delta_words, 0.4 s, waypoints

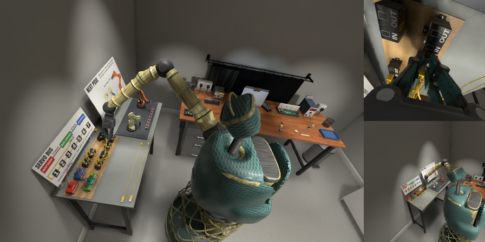R -390 1068 824, -4 90 -43, 100 0 -9, 13. Base. Camera 1140, 10 70 71, 99 -15 0

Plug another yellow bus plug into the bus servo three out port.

R left 1 down 7 close 13 B500500500
